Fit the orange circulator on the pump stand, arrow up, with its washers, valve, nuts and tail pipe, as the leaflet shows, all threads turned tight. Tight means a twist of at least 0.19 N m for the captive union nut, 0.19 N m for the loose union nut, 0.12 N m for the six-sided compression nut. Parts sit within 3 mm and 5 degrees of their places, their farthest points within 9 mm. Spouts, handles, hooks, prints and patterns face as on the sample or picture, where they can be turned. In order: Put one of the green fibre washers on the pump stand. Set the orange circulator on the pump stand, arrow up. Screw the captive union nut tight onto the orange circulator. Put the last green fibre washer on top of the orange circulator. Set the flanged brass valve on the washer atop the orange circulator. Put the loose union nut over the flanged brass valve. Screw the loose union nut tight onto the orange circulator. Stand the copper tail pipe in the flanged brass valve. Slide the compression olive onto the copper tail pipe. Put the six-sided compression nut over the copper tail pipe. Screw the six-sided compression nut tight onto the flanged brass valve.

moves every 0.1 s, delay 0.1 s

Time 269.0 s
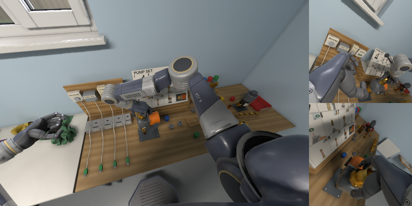C548 R483627339500600500596500528073t515503625i524590626m506591625r490542559l478541554e527549325 L408596304590530532533500406030t516484607i516422607m506456574r490460566l478461559e415625215 E486549

Rr500500504l500500503
Rm500499500r500500502l500500502e500506501
Rr500500502e504514503
Rl501500501e503516503
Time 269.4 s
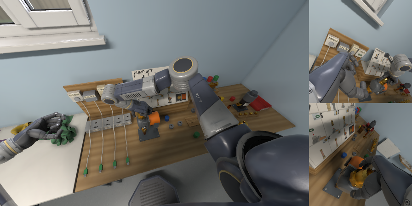C548 R483627339500600500596500528073t515503625i523591626m506590625r490541565l478540558e528550325 L408596304590530532533500406030t516484607i516422607m506456574r490460566l478461559e415625215 E486549

Rl501500501
R502500499500497500500
R501499499500488500500l500499501
R501499499500478500500l500499501
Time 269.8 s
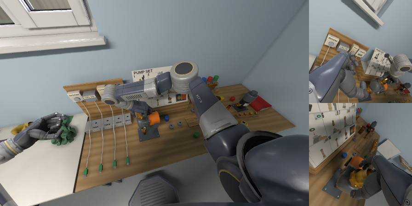C548 R483627339501600500595500532073t515503625i523591626m506590625r490541566l479540559e529554326 L408596304590530532533500406030t516484607i516422607m506456574r490460566l478461559e415625215 E486549

R501500499500464500500
R501500499500452501500e523482503
R501499499500446501500
R501499498500445500500e537480502
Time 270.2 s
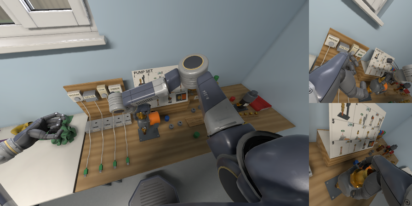C548 R482627339500600500551500586073t515503625i523591626m506590625r490541566l478539560e539546328 L408596304590530532533500406030t516484607i516422607m506456574r490460566l478461559e415625215 E486549

R501499498500446500500e539480499
R501499498500446500500
R501500498500445500500e550487494
R502500499499447501500e547485490
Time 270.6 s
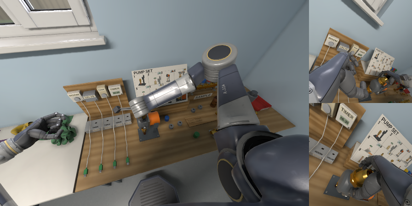C548 R482627338501600500480500598073t515503625i523591626m506590625r490541566l478539560e553541327 L408596304590530532533500406030t516484607i516422607m506456574r490460566l478461559e415625215 E486549

R502499499499456501500
R501499499500466501500
R500500500500470501500e510486493
R500499500500472500500e506488494
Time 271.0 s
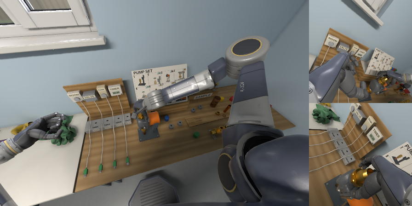C548 R482627338501600500425501567073t515503625i523591626m506590625r490541566l478539560e568535323 L408596304590530532533500406030t516484607i516422607m506456574r490460566l478461559e414625215 E486549

R501498500500476500500e509500497
R501499500500478501500e516514500
R501499500500479501500e522532503
R501500499500479500500e524547504
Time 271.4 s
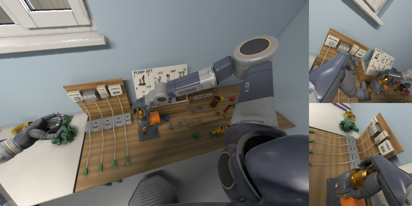C548 R482627338501600500407501536073t515503625i523591626m506590625r490541566l478539560e573534322 L408596304590530532533500406030t516484607i516422607m506456574r490460566l478461559e415625215 E486549

R502500498500477500500e521555502
R501500498500471500500e515566499
R501499499500465500500e501569499
R502500499500461500500e487553501
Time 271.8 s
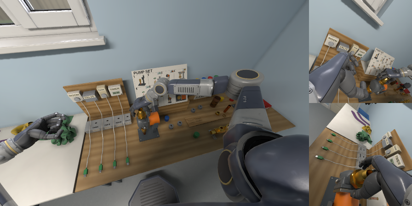C548 R482627338501600499400501497073t515503625i523591626m506590625r490541566l478539560e581559322 L408596304590530532533500406030t516484607i516422607m506456574r490460566l478461559e415625215 E486549

R502501499501454500500
R501500499501447500500
R500499499500445499500e447497515
R501500498500447499500e445488513
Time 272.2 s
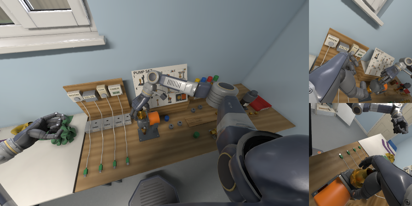C548 R482627338500600500427500432073t515503625i523591626m506590625r490541566l478539560e571574325 L408596304590530532533500406030t516484607i516422607m506456574r490460566l478461559e414625215 E486549

R501499499500458500500e455487508
R501499499500471500500
R503499499501485500500
R503499499
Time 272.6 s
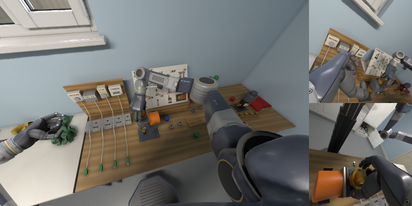C548 R483627338500600499475499403073t515503625i523591626m506590625r490541566l478539560e553570328 L408597304590530532533500406030t516484607i516422607m506456574r490460566l478461559e415625215 E486549

hold
hold
Rt500504500i500496500m500495500
R500500500
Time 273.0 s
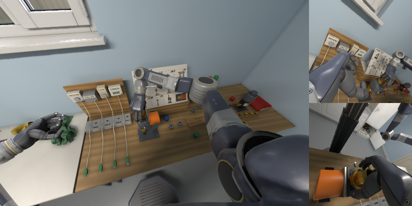C548 R483627338500600500476500403073t515503625i523591626m506590625r490541566l478539560e551570328 L408596304590530532533500406030t516484607i516422607m506456574r490460566l478461559e415625215 E486549

Rt500504500m500495500
Rt500504500i500496500m500495500
Rt500504500m500495500
Rt500504500i500496500m500495500
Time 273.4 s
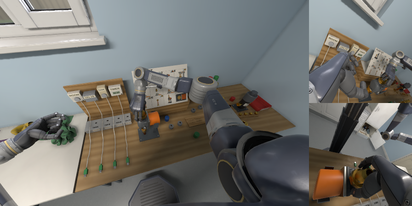C548 R483627338500600500476500403061t515508625i523585626m506583625r490541566l478539560e551570328 L408596304590530532533500406030t516484607i516422607m506456574r490460566l478461559e415625215 E486549

R502500499500502500500t500504500i500496500m500495500
R501500499500505500500t499504500i500496500m500495500
R501500499500511500500t500499500i500496500m501500500e509500500
R502500499500521500500t500499500i500495500m500501500
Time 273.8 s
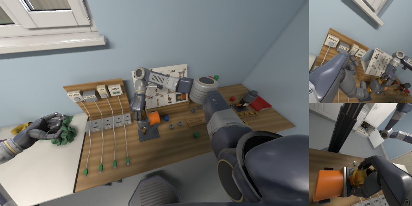C548 R482627338500600500470500405054t515511625i523580626m506579626r490541566l478539560e552570328 L408596304590530532533500406030t516484607i516422607m506456574r490460566l478461559e415625215 E486549

R502499499501536500500i500495500e538503495
R501499499501548500500t500506499i500497499m500496499
R501500500500554501500t501518498i499492499m500491498r500500498l501501498e549500488
R501500500500554501500t502527496i499488498m500486497r500500497
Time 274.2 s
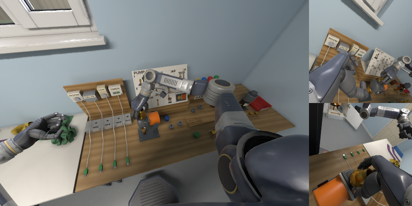C548 R482628338501600500422501437053t515511624i524578625m506580625r490541566l478539560e567571326 L408596304590530532533500406030t516484607i516422607m506456574r490460566l478461559e415625215 E486549

R501499499501547501500t502528495i499486498m499485497l501500497e533482490
R500499499501540501500t503529494i498483497m499483496r500500497l501500498e519470495
R500499499500536500500r500500497l500500498
R501499500500533500500l500500498e500460500
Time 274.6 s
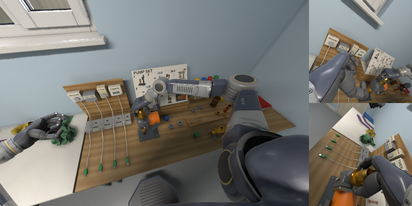C548 R482627338501600500400501501050t515513624i524577625m505579625r490540562l479540556e581563322 L408596304590530532533500406030t516484607i516422607m506456574r490460566l478461559e414625215 E486549

R501500500500530500500r500500497l500500498
R501500499500528500500e488470502
R501500499500528500500r500501497l500501498
R501500499500531500500
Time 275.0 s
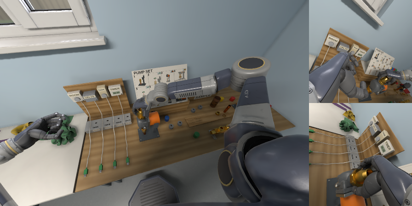C548 R482628338501600500410501544050t515513624i524577625m505578625r490540559l479540554e579548323 L408596304590530532533500406030t516484607i516422607m506456574r490460566l478461559e415625215 E486549

R501499499500535501500
R501499499501538501500t502529494r500501498l500501498
R501500499501545500500e467514512
R501500500500552500500
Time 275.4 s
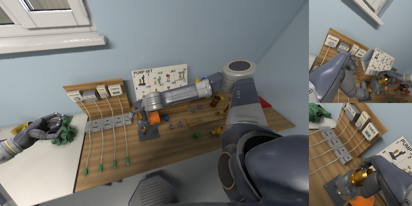C548 R482628338500600500446500584050t515513624i524577625m505578625r490542557l478541552e573552325 L408596304590530532533500406030t516484607i516422607m506456574r490460566l478461559e415625215 E486549

R501499500500555500500r499501499e448515510
R501499500500556500500 Le499500500
R501500500501556499500e447518501
R502500499500556499500e451505498
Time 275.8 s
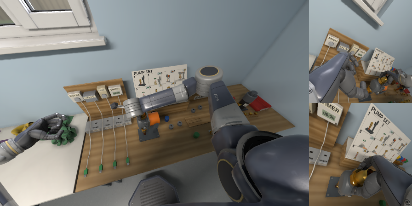C548 R482628339500600500525500597050t514513624i524577625m505578625r490542556l478542551e553559329 L408597304590530532533500406030t516484607i516422607m506456574r490460566l478461559e415625215 E486549

R502500499500556499500e452482494 Le499501500
R502500498500554499500e456470491
R502499498500544500500e468476491
R502499498500532500500e480486493
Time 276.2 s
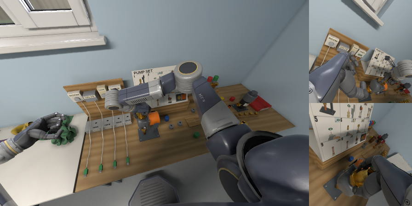C548 R483628339501600500591499542050t514513624i524577625m505578626r490543556l478542551e530552326 L408597304590530532533500406030t516484607i516422607m506456574r490460566l478461559e415625215 E486549

R501499498500518500500
hold
Re498499499
hold
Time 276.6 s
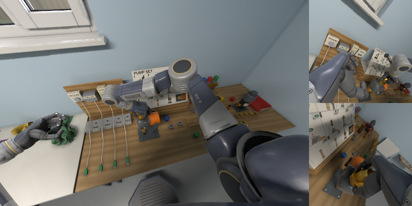C548 R483628339500600500596500527050t514513624i524577625m505578626r490543556l478542551e527551325 L408597304590530532533500406030t516484607i516422607m506456574r490460566l478461559e415625215 E486549

hold
Rt503524496i498488498m501487497
Rt501509499i499495499m500495499
Rt500499500i500501500m500501500
Rt500498500i500502500m500502500
Rt500497500i500502500m500502500
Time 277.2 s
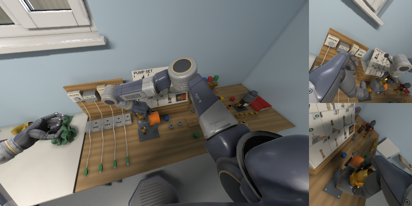C548 R482628339501600500596499527053t515512624i524579626m505580626r490543556l478542551e527550325 L408597304590530532533500406030t516484607i516422607m506456574r490460566l478461559e415625215 E486549

Rt500496500i500503500m500503500
Rt500491500i500511500m500510500r500498503l500499501
Ri500511500r500498506l501498505
Rt500495500i500507500r500499505l500499504
